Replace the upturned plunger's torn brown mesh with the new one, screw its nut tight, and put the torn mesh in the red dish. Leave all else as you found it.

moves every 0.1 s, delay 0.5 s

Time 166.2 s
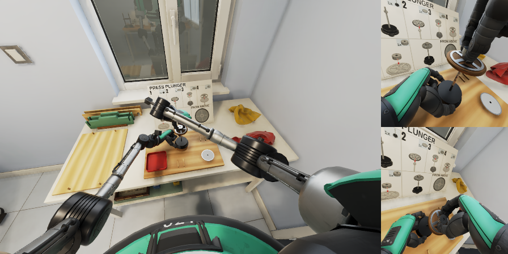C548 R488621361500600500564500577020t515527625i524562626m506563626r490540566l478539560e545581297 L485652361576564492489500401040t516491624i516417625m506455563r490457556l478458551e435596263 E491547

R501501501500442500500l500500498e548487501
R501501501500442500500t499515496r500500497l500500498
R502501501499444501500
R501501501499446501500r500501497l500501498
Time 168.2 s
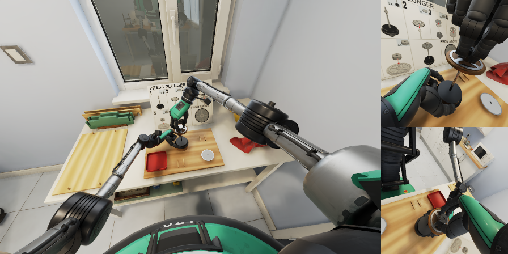C548 R488621361499600500423499437016t516531624i524562625m506563625r490543556l478541551e546560310 L485652361576564492489500401040t517491624i516416625m506455563r490457556l478458551e436596263 E491547

hold
hold
hold
hold
R500501502500501500500t499508498i499495499m500496499
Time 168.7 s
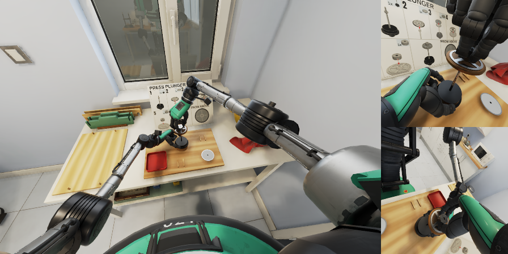C548 R488621361499600500423499437016t516531624i524562625m506563625r490543556l478541551e546560310 L485652361576564492489500401040t517491624i516416625m506455563r490457556l478458551e435596263 E491547

R499501502500503499500t500501500i500499500m500499500 Lt497467494
R500501502500505499500t500499500i500501500m500501500
R500501502500509499500t500499500i500501500m500502500
R500501502500523500500t500498500i500502500m500502500
R501501501500537500500t500497500i500502500m500503500
R502500499499546501500t500495500i499505499m500504500r500499502l500499502
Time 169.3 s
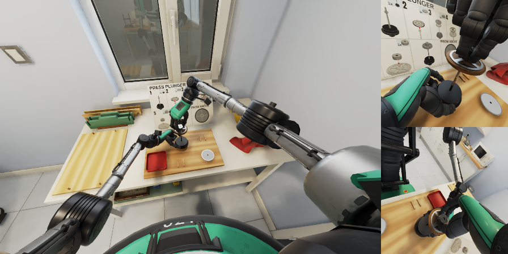C548 R488621361499600500422499437017t515531624i524562625m506563625r490543556l478541551e546560309 L485652361576564492489501401040t517491624i516416625m506455563r490457556l478458551e435596263 E491547

R501500499500550501500i499506499m500504500r500498506l501498505e550514485
R499500499500551501500i499504500r500498504l500499504
R498500499500550501500i500501500m501501500r500497504e529510485
R499500499500549501500m501501500r500498504l500500502
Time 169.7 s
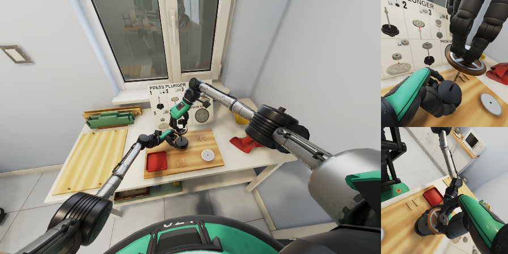C548 R488621361501600501409501458022t516528624i525566626m506565625r490543556l478541551e554563308 L485652361577564492489500401040t517491624i516416625m506455563r490457556l478458551e436596262 E491547

R499500500500549501500i500499500
R499500501501549501500
R499500501501552500500r500500502l500500502
R499500501500555500500
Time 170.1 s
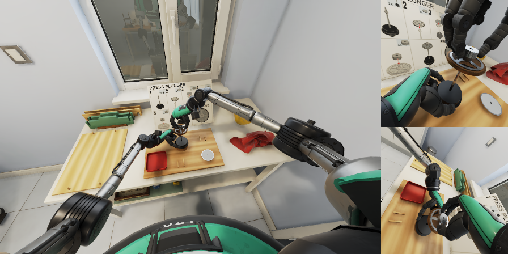C548 R488621361501600500404501528031t515524624i524571625m506570625r490541560l478540555e573569303 L485652361576564492489500401040t517491624i516416625m506455563r490457556l478458551e435596262 E491547

R499500501500558500500r500501501
R499500502500558499500r500501501l501500502e450509502
R499500502500558498500
R499500502500558498500
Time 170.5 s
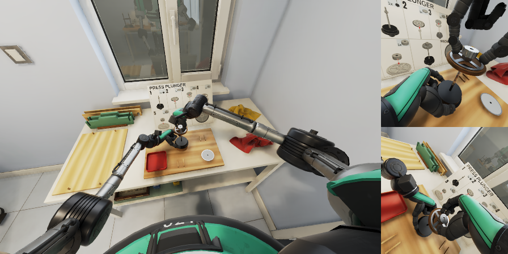C548 R488621361499600500445500584031t515524624i524570625m507570625r490539564l478540557e577575298 L485652361576564492489500401040t517491624i516416625m506455563r490457556l478458551e435596262 E491547

R499500500500544499500
R499500499499521499500
R501501500
hold
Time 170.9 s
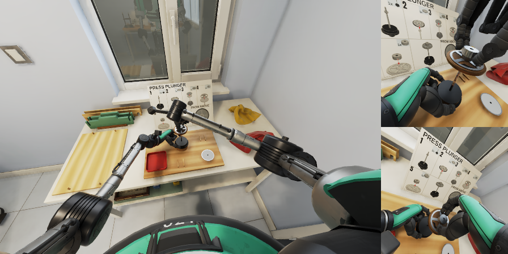C548 R488621361498600500525500597031t515524624i524570625m507570625r490540566l479539559e562581297 L485652361576564492489500401040t517491624i516416625m506455563r490457556l478458551e435596262 E491547

R501501500500500499500
hold
Rt500502500i500497500m500497500
R500500500500499500500t500504500i500496500m500495500
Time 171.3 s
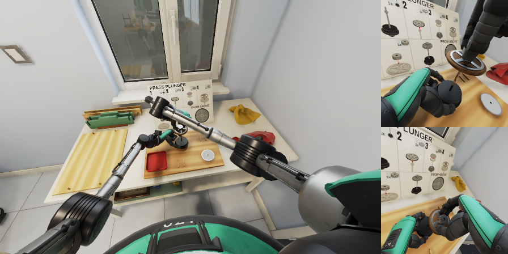C548 R488621361499600500568501573031t515524624i524570625m507570625r490540566l479540560e544580297 L485652361577564492489501401040t517491624i516416625m506455563r490457556l478458551e436596262 E491547

R501500500500498500500i500496500
R501500500500497500500t499504500i500496500m500495500
R501501500499497500500t499503500i500496500m500495500
R500501500499498500500t500503500i500495500m500495500
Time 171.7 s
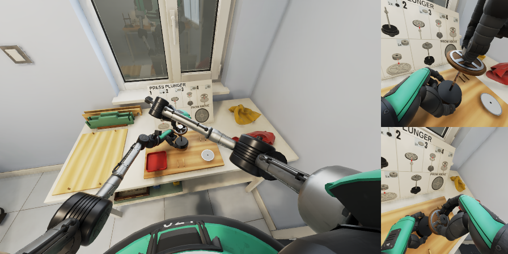C548 R488621361500600500568500573031t515524624i524570625m507570625r490540566l479540560e543580297 L485652361576564492489500401040t517491624i516416625m506455563r490457556l478458551e435596262 E491547

R500500500500498500500t500499500i499500500m500499500
R500500500500498500500t500506498i499497499m500497498r500500499l500500499
R500501500500492500500t501513496i499494498m499494497r500500497l500500497
R500501501500473500500t501517495i499491497m499492496e530500502
